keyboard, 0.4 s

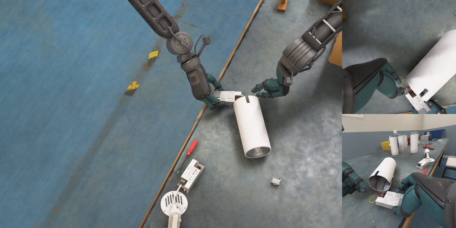R 62 1331 806, 63 78 -4, -8 1 -100, 34, tips 13 21 124, 24 70 125, 7 70 124, -10 43 56. L 177 1302 801, -81 58 11, -57 -82 5, 4, tips 15 -33 124, 16 -60 125, 7 -44 74, -10 -40 66. Base. Camera 1352, -7 87 49, 100 8 0

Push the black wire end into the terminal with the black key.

R> r3 s1 x15 thumb 2 -1 1 index 0 2 1 L> x1
